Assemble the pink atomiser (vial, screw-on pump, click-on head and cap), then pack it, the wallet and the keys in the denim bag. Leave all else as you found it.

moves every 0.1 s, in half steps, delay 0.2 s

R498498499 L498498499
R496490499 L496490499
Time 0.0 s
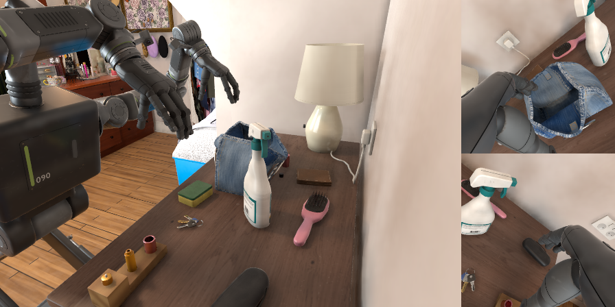C524 R468540388500600500591500459096t515488623i521606624m504606625r487607622l472604602e412503326 L491546477500600500409500541096t515512623i521394624m504394625r487393622l472396602e441549539

R494476500499500498500e501488504 L494476500499500498500e493480504
R492458502e498474507 L492458502e485458506
R492444502e494462510 L492444502e478436510
R494442500e493462510 L494440500e472422510
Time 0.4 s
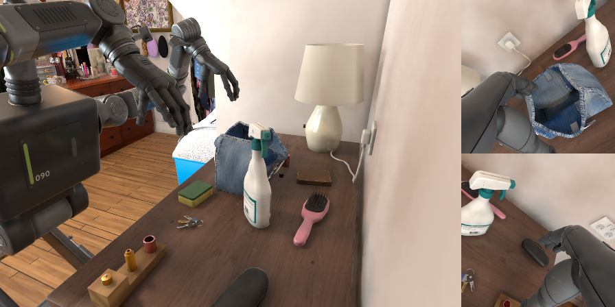C524 R467534388501600500591499459096t515488623i521606624m504606625r487607622l472604602e411500327 L490540478501600500409501541096t515512623i521394624m504394625r487393622l472396602e439544539

R498452499e494466508 L499450498e475430509
R499464498e495468505 L499462498e481446507
R501460498e491462507 L501460498e479440508
R499460498e491462507 L499458498e477436508
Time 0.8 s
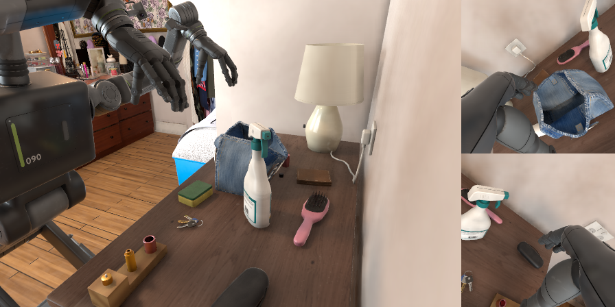C524 R466525389500600500591500459096t515488623i521606624m504606625r487607622l472604602e410493328 L490531478500600500409500541096t515512623i521394624m504394625r487393622l472396602e434529541

R499462498e493464506 L499460496e477434506
R501466498e495468505 L501466496e479440506
R501478496e499474502 L501476498500500500500e485452506
R501494496501500502500 L501490498
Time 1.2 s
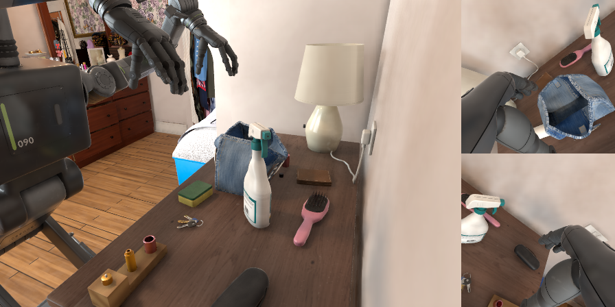C524 R467517388500600500591500459096t515488623i521606624m504606625r487607622l472604602e408485329 L490522477500600500409500541096t515512623i521394624m504394625r487393622l472396602e429514543

L501498496500500500500
hold
L499494498
hold
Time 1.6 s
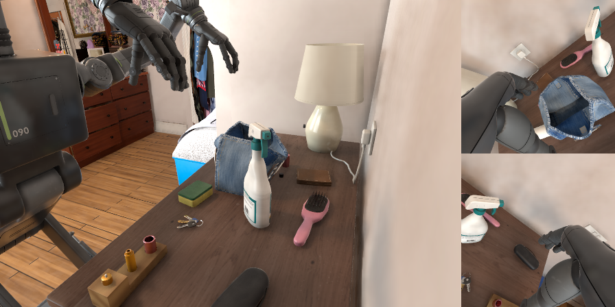C524 R467517388499600500591501459096t515488623i521606624m504606625r487607622l472604602e408484329 L491522477500600500409500541096t515512623i521394624m504394625r487393622l472396602e428510543

B500501499
R498496499 B498508495
B496519488
B494530481
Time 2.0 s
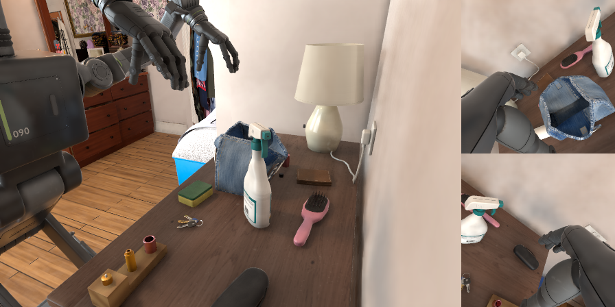C524 R467517388500600500591501458096t515488623i521606624m504606625r487607622l472604602e408484330 L491522477500600500409500542096t515512623i521394624m504394625r487393622l472396602e429510544

B492540475
B490547471
B490552467
B490554466
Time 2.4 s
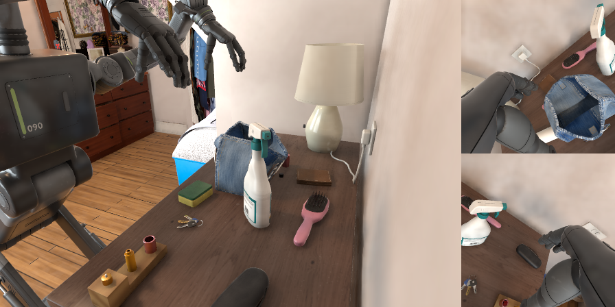C524 R469517397499600500588500452096t515488623i521606624m504606625r487607622l472604602e405484344 L499522484500600500412500548096t515512623i521394624m504394625r487393622l472396602e441511555

B490554466
B490550469
B492544472
B493535477
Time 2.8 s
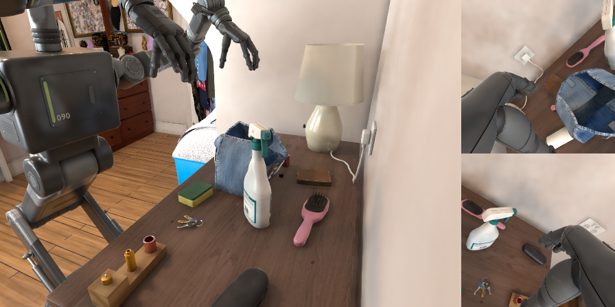C524 R472517410499600500582500443096t515488623i521606624m504606625r487607622l472604602e403484362 L510522494500600500418500557096t515512623i521394624m504394625r487393622l472396602e460510569

B495525484
B497513492
hold
hold
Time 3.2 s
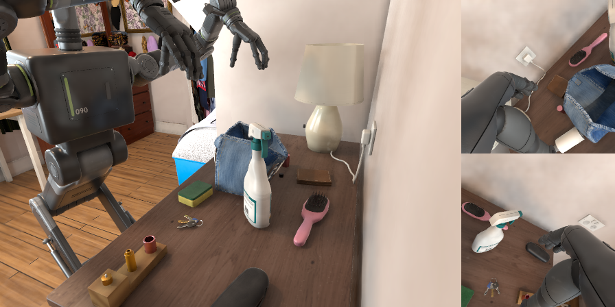C524 R474516416499600500579500439096t515488623i521606624m504606625r487607622l472604602e402484371 L516522498500600500421500561096t515512623i521394624m504394625r487393622l472396602e469509575

hold
hold
hold
hold
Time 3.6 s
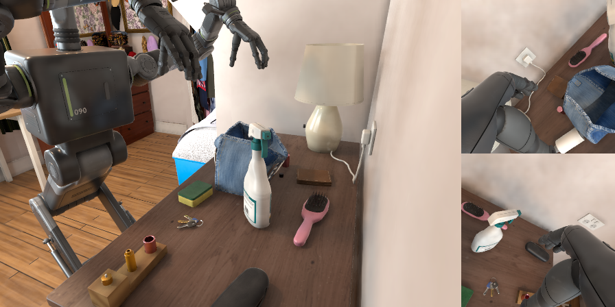C524 R473517415500600500579501439096t515488623i521606624m504606625r487607622l472604602e402484371 L516522497500600500421500561096t515512623i521394624m504394625r487393622l472396602e470510575

hold
hold
hold
Li499500500m500507500r500502500
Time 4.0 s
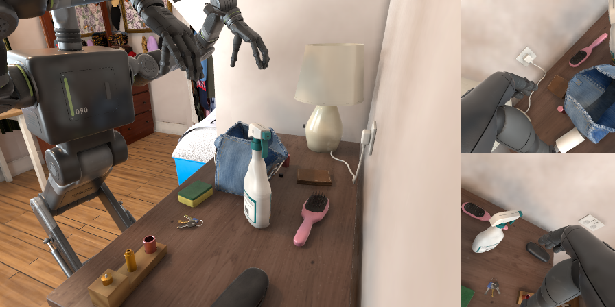C524 R474516415499600500579500439096t515488623i521606624m504606625r487607622l472604602e402484371 L516522497500600500421500561096t515512623i521394624m504394625r487393622l472396602e470510575

L500498500i497500500m500533494r500520501l501508504
Li495500500m501556473r501552487l503537506
Li495500500m502551457r502563458l507561486
Lm502529460r502543447l506555457
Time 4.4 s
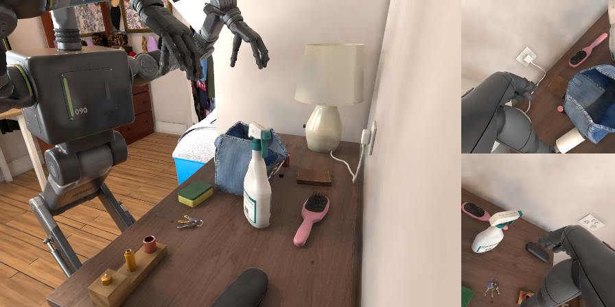C524 R474517415499600500579500439096t515488623i521606624m504606625r487607622l472604602e402484371 L516522497500600500421500561086t515512623i518395624m504428618r488417622l473408608e470510575

R498498499 Lm501509477r502515460l504527453
Lm501503491r501501486l501504471
Lm500500495r500500498l500499493
Lr500500497l501500497
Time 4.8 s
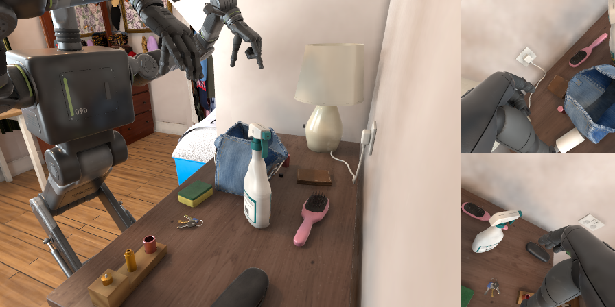C524 R474516415499600500579500439096t515488623i521606624m504606625r487607622l472604602e402484371 L516522497500600500421500561072t515512623i515395624m506457578r490460569l478461562e470510575

Lr500500498
Lm500500499r500500498
Ri498500500m500487500r500495501 Lr500500499
Ri496500500m500461491r500472499l501485506
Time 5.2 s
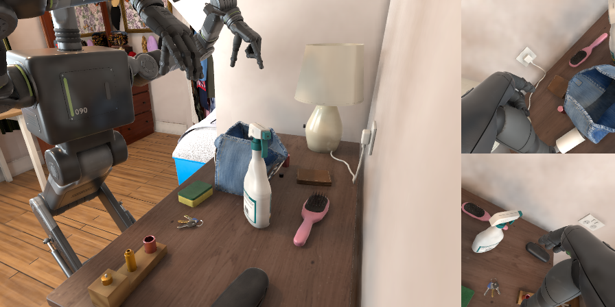C524 R474516415499600500579500439096t515488623i521606624m504606625r487607622l472604602e403484371 L516522497500600500421500561072t515512623i515395624m506456575r490460567l479461560e470510575

Ri495500500m501443468r501440477l505454502
Rm502453453r502441452l507437478
Ri498500500m502476459r505465447l506452454
Rr503492467l504480457
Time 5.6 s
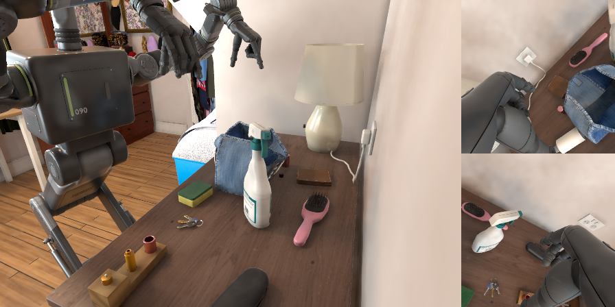C524 R474517415499600500579500439074t515488623i516605624m505549596r488548600l474558604e403484371 L516522497500600500421500561072t515512623i515395624m506456574r490460567l479461560e470510575

Rr500499491
Rr500500498l501500496
Rr499500498l501501497
hold
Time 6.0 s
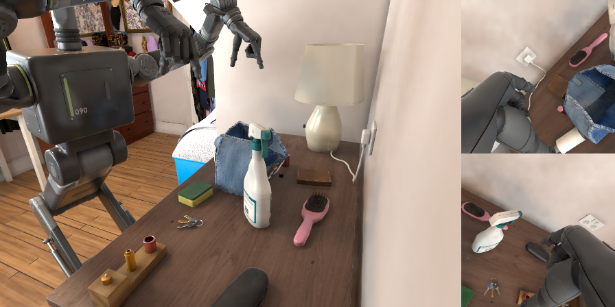C524 R474516415499600500579500439072t515488623i516605624m506543574r490540568l479538562e403484371 L516522497500600500421500561072t515512623i515395624m506456574r490460567l479461559e470510575

Rl500500499
Rl500500499
hold
Rl500501500
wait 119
R487522477500494500500t500502500i500499500 L480518474487506504500t500498501i500506502
R477544455500486500500t500507502i500493502 L463538450471510506500t500493502i500513502
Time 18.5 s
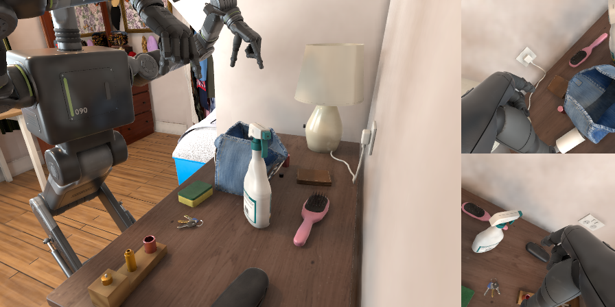C524 R474516415499600500579500439072t515488623i516605624m506543574r490540566l478539560e403484371 L516522497500600500421500561072t515512623i515395624m506456574r490460567l479461559e470510575

R473556441500484500500t500512501i500489501 L457546435465512508500t500488501i500516501e560674448
R475556440500484500500t500515501i500485501 L458546433465514508500t500487501i500512500e538656442
R473554441502484499500i499488500 L458548437465514508500t500490500i500509500
R470554444502484499500t500510500i500488500 L456548440465514508500i500511500
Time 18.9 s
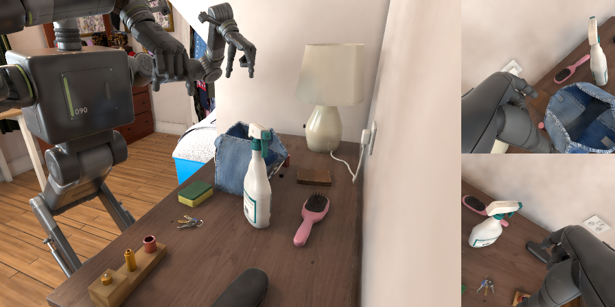C524 R469527405500600500585500448054t515500625i516593625m506543574r490540566l478539560e395492360 L508531485494597477426511566054t515503624i515411625m506456574r490460567l479461559e479540567

R470552446499484498500t500511500i500488500 L457546441465512508500i500511500
R472554445500484500500t500512500i500488500 L456548440465512508500t500499498i500511500
R474556445500484500500t500510500i500488500 L456548438465514508500t500493499i500505500
R474554445500484500500t500509500i500495500 L458546439467514507500t500490500i500504500
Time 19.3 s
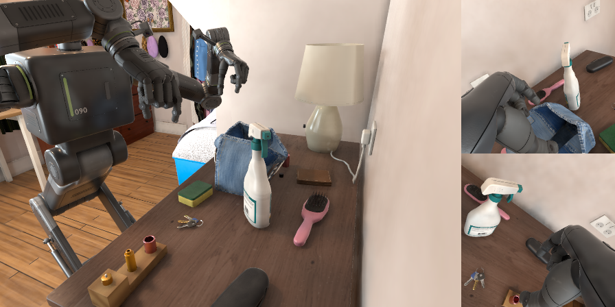C524 R464539393500600500591500459033t515513625i515578625m506543574r490540566l478539560e383503349 L499541471486587453431525568041t515496625i515423626m506456574r490460567l479461559e476567557

R472554445500484500500t500508500i500495500 L460548437465514508500t500489500
R472554445500486500500t501507498i501490498m500500499r500500499l500500499 L459546435467512507500t500489500
R473556447500490500500t500500499i500498500m500501500r500501500 L459544428474510509500i501510498m500500499r500499498l500500499
R474556445499492498500t500504499i500496499 L460544422481510514500t500500499i500501500m499500500r500500499l500499500e453556444
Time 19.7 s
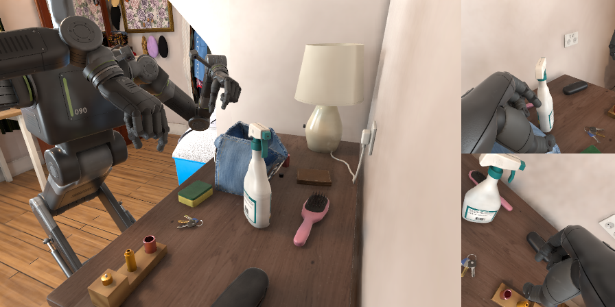C524 R459551382500600500595500469018t515523624i516570625m506543574r490540566l478539560e371512343 L491551457476572435436539567027t515484625i515427626m506456574r490460567l479461559e463587547

R475556447499494498500t501513498i501490498m500500498r500501498l501500498 L459542414490508515500t500498500m500500501e472544437
R475558447500494500500t500499500i499500500m499500500r501500500l501500500 L460538407497504518500m500500501l500500501e488532435
R477558448t499497501i499505501m500500501r500499500 L461536405501504518500e495524431
R477556448500496500500 L463536404503504518500e494522425
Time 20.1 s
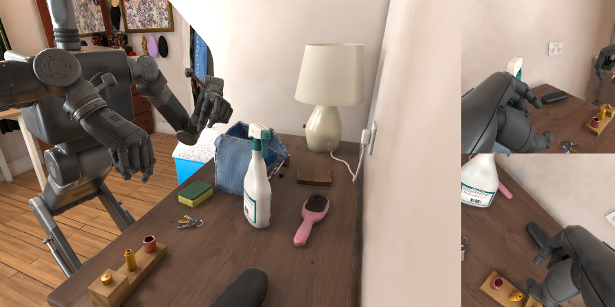C524 R453563370500600500597500474007t516531623i516561624m506543573r490541565l479539558e359520341 L482560438465563431436537567023t515480624i516428626m506457575r490460566l479461559e456596534

R475558449500494500500 L463538404503504520500e489522422
R475558449500494500500 L463538404503504520500e482520422
R475556449500494500500 L463536404503504518500
R477556448500496500500 L465536404503504518500
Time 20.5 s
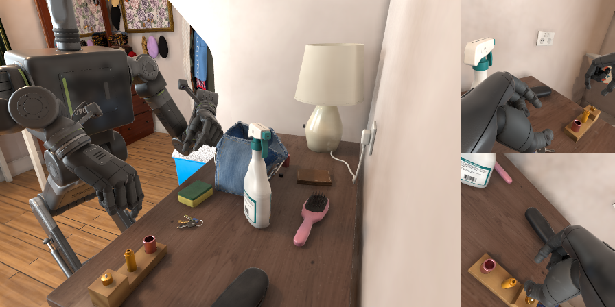C524 R449576359500600500598500478018t515524624i515570625m506544575r490540566l479539559e350526340 L474568417453558433434527570022t515479624i515428626m506457575r490460566l479461560e454601518

R478558450499496498500 L465538404502502520500e500500446
R479552454499496498500 L464536406501502518500e525488464
R486532471500496500500 L465538406503504518500e541480468
L465538406503504518500e541474460
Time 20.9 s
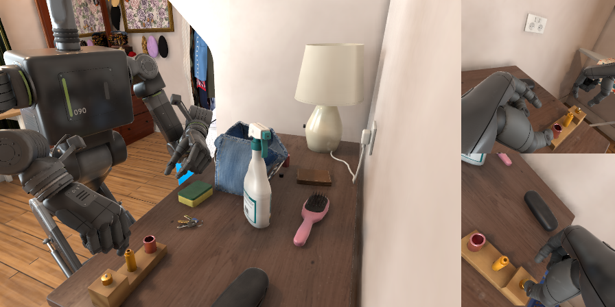C524 R443590347500600500598500482018t515524624i515570625m506544575r490540566l479539559e343530341 L464577394443551436433516573022t515479624i515428626m506457575r490460566l479461560e454601506

L465538406502502520500e539472454
L465538406502502520500e537470448
L468538407503504520500e533468439
L470534413503502518500e511474435
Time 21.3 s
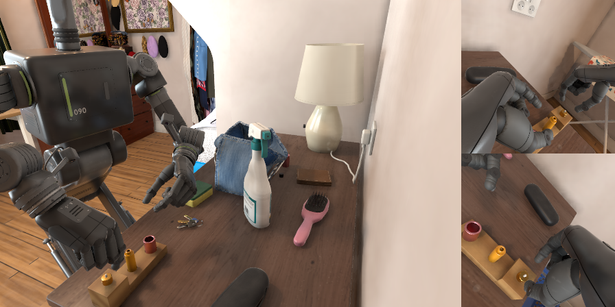C524 R444590347500600501598500483018t515524624i515570625m506544575r490540566l479539559e342531341 L456585373434544439434505575022t515479624i515428626m506457575r490460566l479461560e463595496

L483522445501500512500e498486455
Le495496483
hold
L504498505
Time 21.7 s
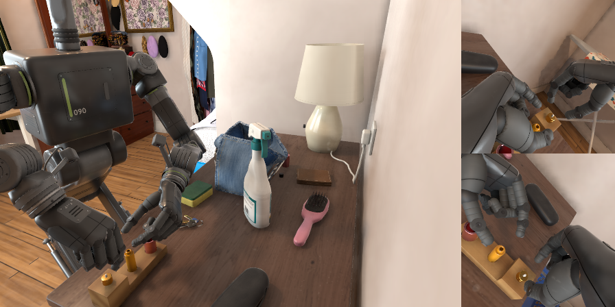C524 R443590346500600501598500482018t515524624i515570625m506544575r490540566l479539559e342530341 L452588363430539440435500576022t515479624i515428626m506457575r490460566l479461560e464592486

hold
hold
hold
R499496504 L503496503
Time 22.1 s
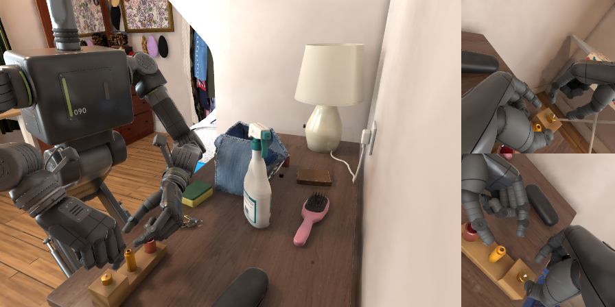C524 R444590346500600501598500483018t515524624i515570625m506544575r490540566l479539559e342530341 L453589363430539440435500576022t515479624i515428626m506457575r490460566l479461560e464592487

hold
L501496504
hold
hold
R499508502 L493512498
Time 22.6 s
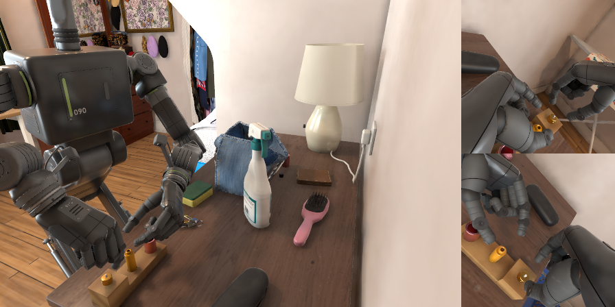C524 R443590347500600501598500482018t515524624i515570625m506544575r490540566l479539559e342530341 L453588363430539440435500576022t515479624i515428626m506457575r490460566l479461560e464592487

R497520503 L488524495
R497526503 L486532494
R497526503 L488534495
R499526502 L493536498
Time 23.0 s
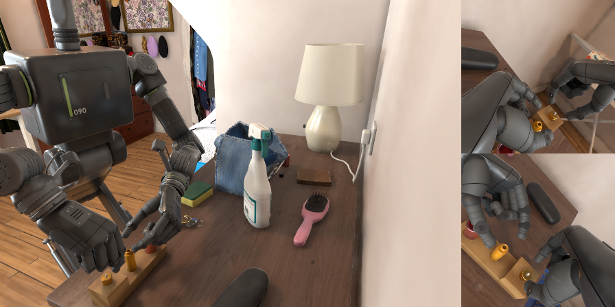C524 R443594347500600501598500483018t515524624i515570625m506544575r490540566l479539559e342532341 L451593362430539440435500576022t515479624i515428626m506457575r490460566l479461560e462593486

R499524502 L498532501
R501514502 L501520502
hold
hold
